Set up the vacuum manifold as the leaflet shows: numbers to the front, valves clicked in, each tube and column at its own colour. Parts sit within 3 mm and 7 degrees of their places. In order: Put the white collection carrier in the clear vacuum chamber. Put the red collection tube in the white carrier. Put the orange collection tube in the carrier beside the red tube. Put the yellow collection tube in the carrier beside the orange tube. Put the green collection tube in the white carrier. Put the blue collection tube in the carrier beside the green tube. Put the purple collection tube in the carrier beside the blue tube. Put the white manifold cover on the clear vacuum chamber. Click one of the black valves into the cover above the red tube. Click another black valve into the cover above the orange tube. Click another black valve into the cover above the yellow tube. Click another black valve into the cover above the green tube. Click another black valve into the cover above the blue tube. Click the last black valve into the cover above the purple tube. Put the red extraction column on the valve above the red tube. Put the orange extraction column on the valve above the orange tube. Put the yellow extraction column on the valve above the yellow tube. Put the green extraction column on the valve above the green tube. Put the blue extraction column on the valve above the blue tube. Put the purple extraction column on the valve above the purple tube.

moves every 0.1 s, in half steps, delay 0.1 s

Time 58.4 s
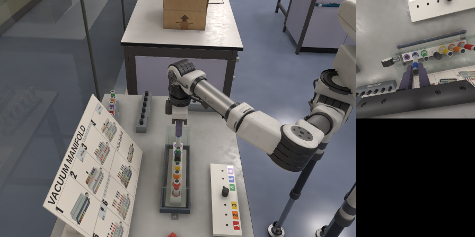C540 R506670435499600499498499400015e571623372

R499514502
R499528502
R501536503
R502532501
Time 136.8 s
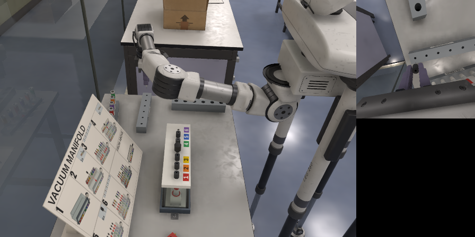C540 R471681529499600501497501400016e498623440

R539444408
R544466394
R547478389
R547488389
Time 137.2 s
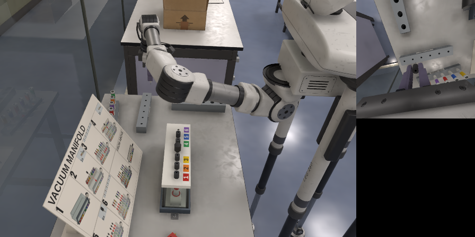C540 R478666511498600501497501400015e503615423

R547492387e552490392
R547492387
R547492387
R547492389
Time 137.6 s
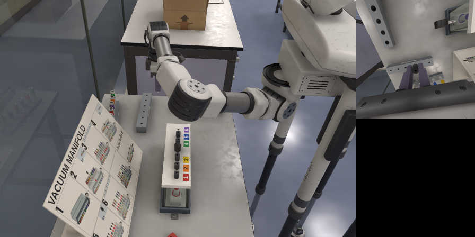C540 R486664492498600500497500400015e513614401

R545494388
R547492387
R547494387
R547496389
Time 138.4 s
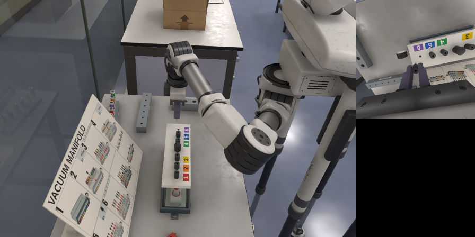C540 R505662447499600500497500400015e546622367

hold
hold
hold
hold
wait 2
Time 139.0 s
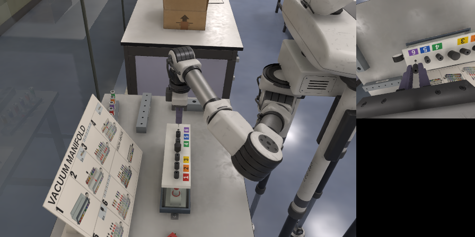C540 R506664444500600500497500400015e549624366

R499512502
R499524502
R500532500
R500532500e501510498
R500526500e501508498
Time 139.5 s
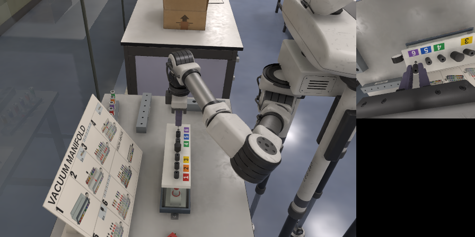C540 R506668444500600500497500400015e549626365

R500520500e500506500
R500512500e501506498
R500506500501500498500
hold
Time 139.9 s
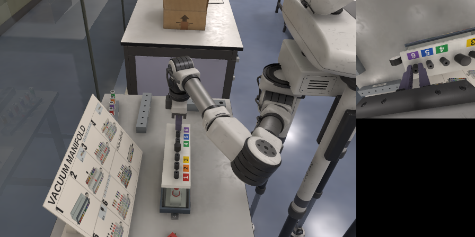C540 R506672444500600500497500400015e549627365

hold
hold
R500514500
R500524500
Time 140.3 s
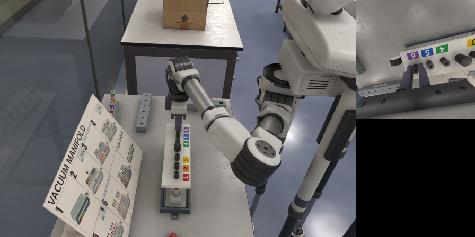C540 R506672444500600500497500400015e549627365

R500526500
R499524502
R499516502
R499506502
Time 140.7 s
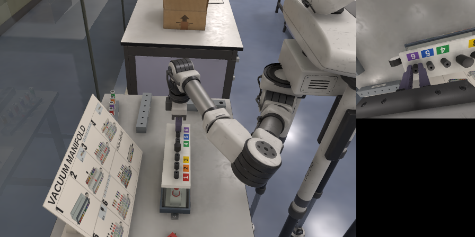C540 R506673444500600500497500400015e549628365

R500500500
R500498500
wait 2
R499500502
R499502502500500500510
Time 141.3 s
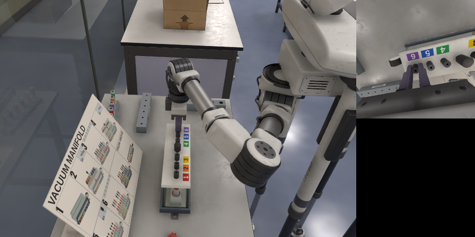C540 R506673444500600500497500400015e549628365

R500504500500500500506
hold
hold
hold
hold
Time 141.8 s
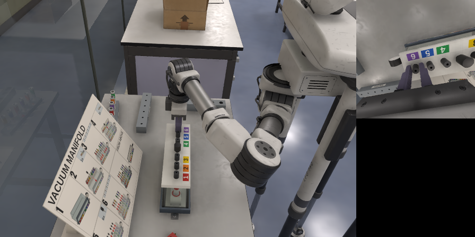C540 R506673444500600500497500400021e549628365

hold
hold
R500500500500500500479
hold
hold
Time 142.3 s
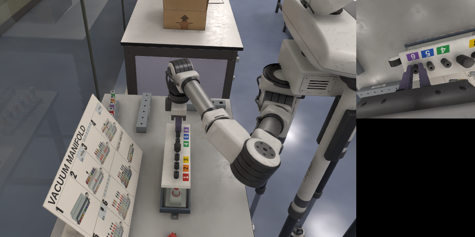C540 R506674444500600500497500400015e549628365

hold
R500496500
R500492500
R500492500
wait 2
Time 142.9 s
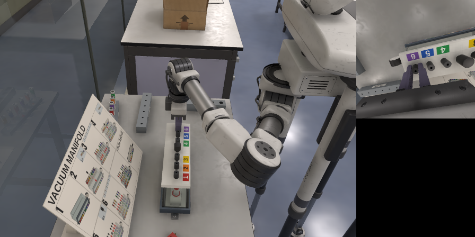C540 R506673444500600500497500400015e549628365

R500498500
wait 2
R500502500
R500506500498500499510
R500506500498500499506
hold
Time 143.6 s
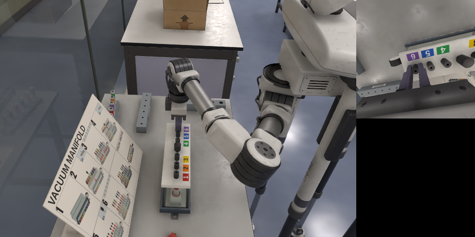C540 R506673444500600500497500400015e549628365

hold
hold
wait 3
R500484500
R500462500500500500507
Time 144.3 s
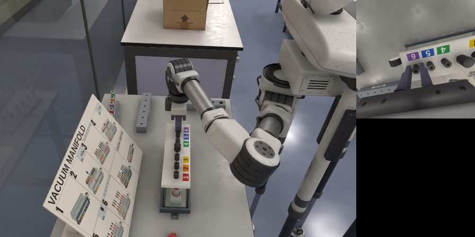C540 R506674444501600500497500400021e549628365

R494432503
R482416509
R454430528
R426462547
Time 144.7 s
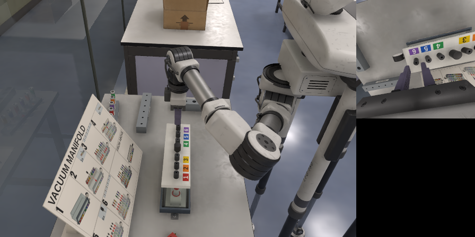C540 R505662445500600500497500400028e547622367

R408498560e418478559
R405520561
R405534561
R405540561501500503500
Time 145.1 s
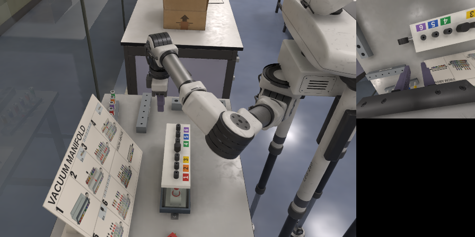C540 R491658454501600500497500400028e532618378

R405542561
R408542560
R408542560
R406544559
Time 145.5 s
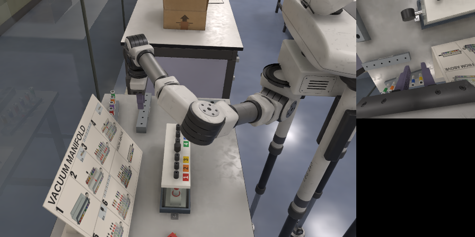C540 R470666467501600500497500400028e518621391

R406544559
R406544559
R409544558498500504500
R416546553
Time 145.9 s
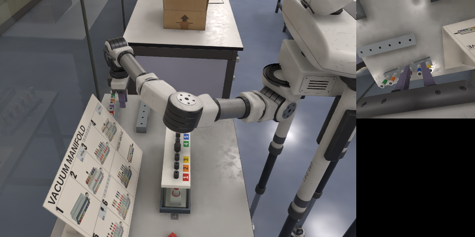C540 R454673478501600500497500400028e506625407

R439542540
R463534524
R483520507
R495510502
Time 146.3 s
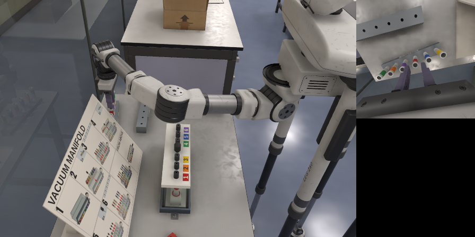C540 R439682487500600499497499400028e500630421

hold
hold
hold
R500518500
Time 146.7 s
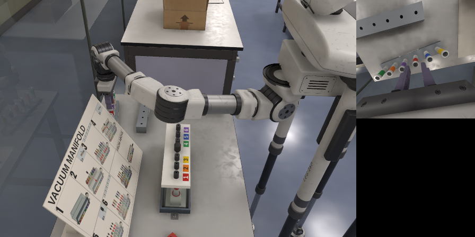C540 R438683488499600500497499400028e500630421

R502534501502500501500
R502546501
R500542500
R499530502
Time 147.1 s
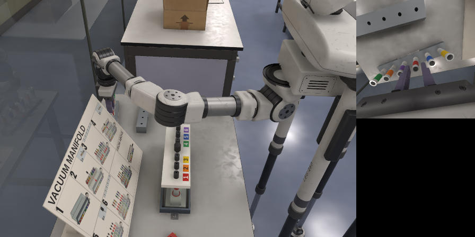C540 R438689488499600500497500400028e500633420

hold
hold
R502498501500500500472
hold
hold
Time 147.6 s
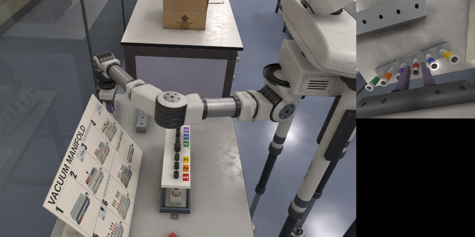C540 R438692488499600500497500400028e500635420

hold
R500500500
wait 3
R500486500
R500466500
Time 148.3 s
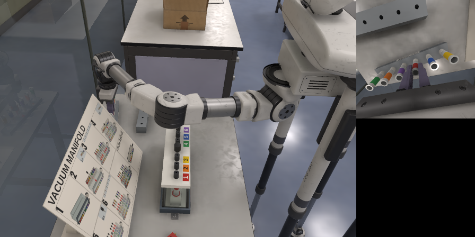C540 R438692488499600500497500400014e500635420

R498432499
R499408497
R507396486
R518398473
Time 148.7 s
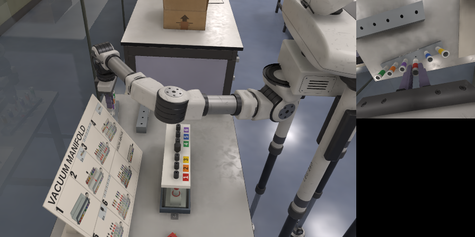C540 R438683488499600500497500400014e500629420

R533414450
R546434429
R558454415
R562468411
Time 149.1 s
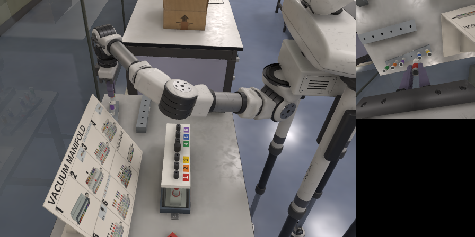C540 R443664481498600500497500400014e505620412

R563478409
R564484407
R565486405
R565488405
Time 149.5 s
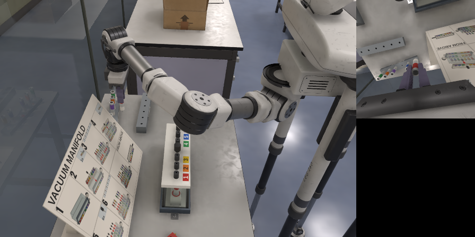C540 R455658463498600500497500400014e517617394

R565488405
R565486405
R565486405
R564486407e590498439
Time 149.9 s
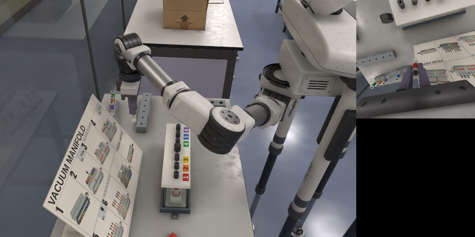C540 R468655445498600500497500400014e532618378

R564486407e601476449
R565486405e607476454
R565486405e603494459
R564488407e594512463
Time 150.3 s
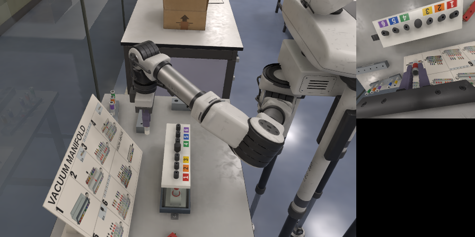C540 R482652424498600500497500400014e551615367

R564486407e594510470
R564488407e605490480
R563490409e605486489
R559494416
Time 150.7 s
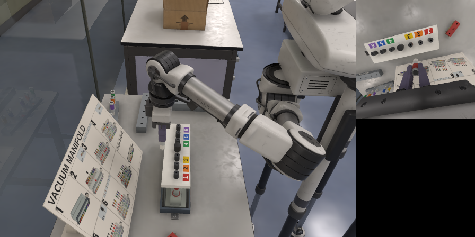C540 R494650407499600500497500400014e572616361

R544504437
R527510462
R510512485
hold
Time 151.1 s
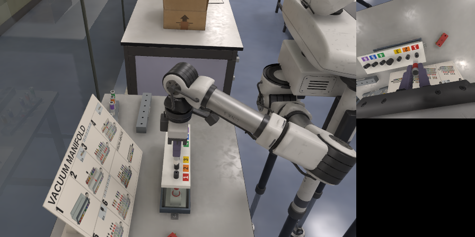C540 R505650392499600500497500400014e586618359

hold
hold
R500500500
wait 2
R498510499
R498520499
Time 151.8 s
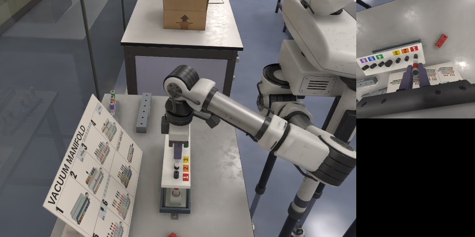C540 R505650391499600500497500400014e586618359

R497526501
R499526502
R499526502
R500524500
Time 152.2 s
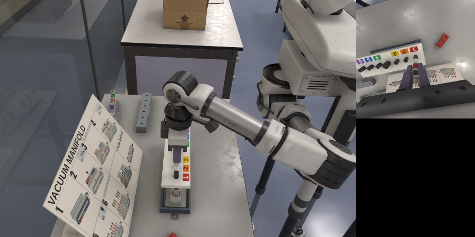C540 R504654391499600500497500400014e586621358

hold
hold
R500500500
hold
hold
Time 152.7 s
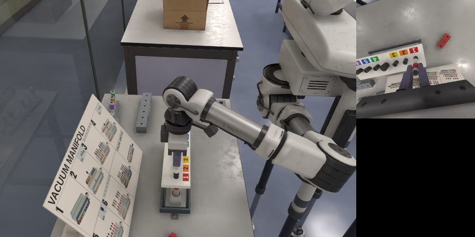C540 R504658391499600500497500400014e586622358

hold
R500504500
R500506500500500500510
R500506500500500500509
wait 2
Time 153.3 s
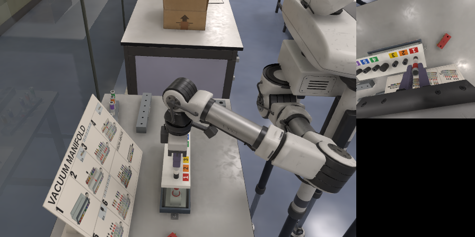C540 R504659391499600500497500400014e587623358

hold
hold
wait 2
R500484500
R500462500500500500505
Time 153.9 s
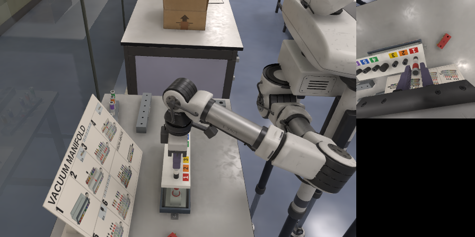C540 R504659391499600500497500400023e587623358

R498428504e492458511
R494408512e483444516
R481414542e460442520
R467438576e439448522
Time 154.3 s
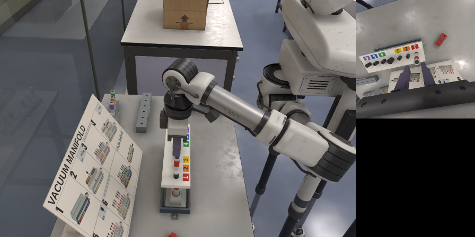C540 R504644393499600500497500400028e585616360

R455468599e424454526
R452490606e420460528
R451508607e416470531
R451518607e414476534
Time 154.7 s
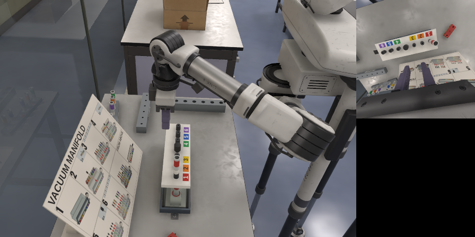C540 R495638412499600499497499400028e571606365

R451522607e409486536
R451526607e397512534
R449530607e394520539
R447532606e403510549
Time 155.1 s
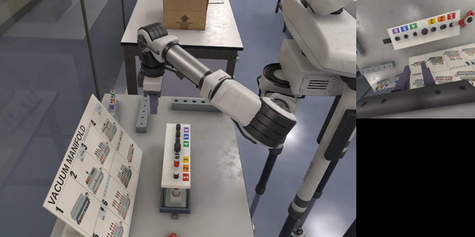C540 R485643434499600499497499400028e553604372

R448532604
R449530602e408516560
R447532601e403534565
R446536600
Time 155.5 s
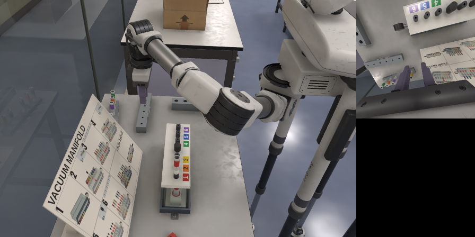C540 R476648452499600500497499400028e533606383

R444538599
R444538599
R440540597
R439542595
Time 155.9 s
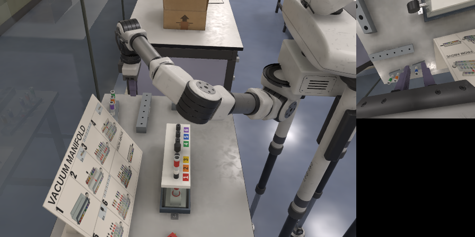C540 R464656475499600500497500400028e517611398

R437546591
R436548588
R433554585
R430558578
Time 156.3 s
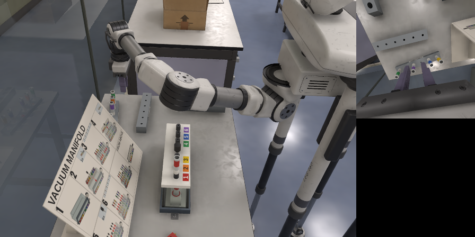C540 R454664491499600500497500400028e505616416

R428564569
R433566555
R448560534
R468546517
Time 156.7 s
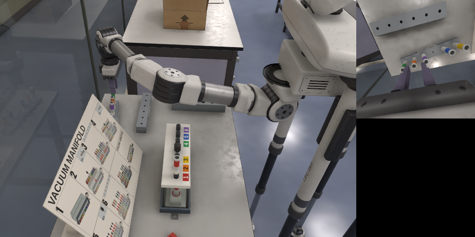C540 R439678507500600500497500400028e498624435

R485526503
hold
hold
hold
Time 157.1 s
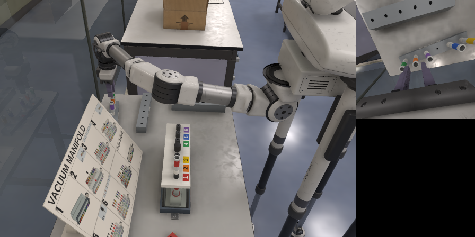C540 R436683508499600500497500400028e497628440

hold
R500516500
R502534501
R502548501
R500544500
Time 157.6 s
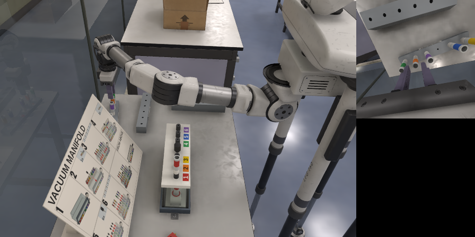C540 R436686508499600500497500400028e497629439

R500528500
hold
hold
R500500500500500500472
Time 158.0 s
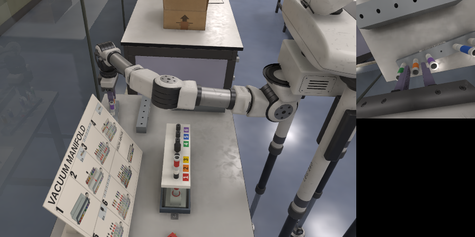C540 R436692508499600500497500400028e496632439

hold
hold
hold
hold
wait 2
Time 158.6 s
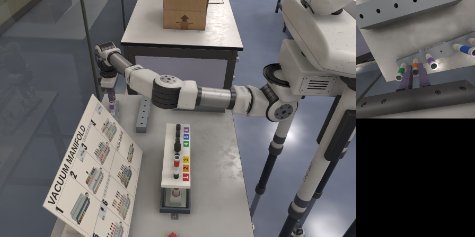C540 R436692508499600500497500400014e496632439

hold
R500482500
R500460500
R500426500
R502402496
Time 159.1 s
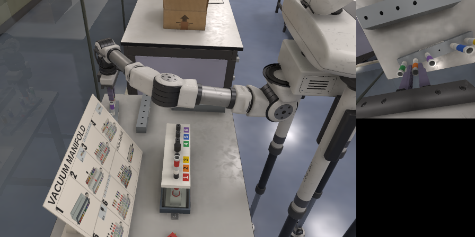C540 R436687508499600500497500400014e497631439

R510390480
R523396460
R540416435
R551438419
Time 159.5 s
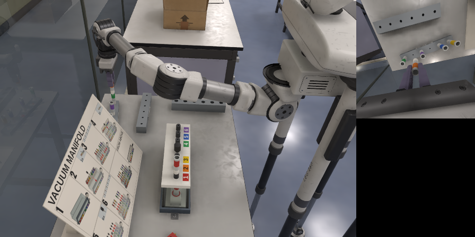C540 R439666503498600501497501400014e499621436

R561462405
R563474400
R567482397
R567484397e559478395
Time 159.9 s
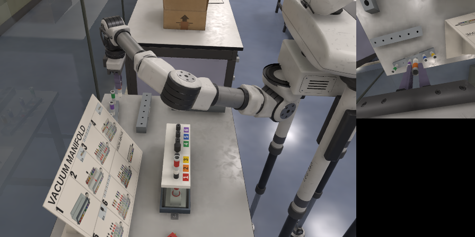C540 R451658484498600500497500400014e506614415

R564486398
R564486398
R565488396
R567488397
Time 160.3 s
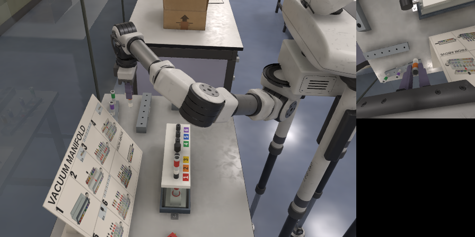C540 R462656467498600500497500400014e519611395

R567486397
R566486399
R565488396
R565488396
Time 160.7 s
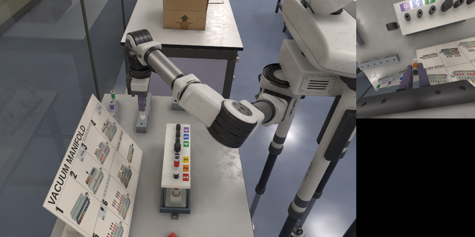C540 R477653444498600500497500400014e535611378

R564486398
R564486398
R564488398e602516456
R565488396e607512463
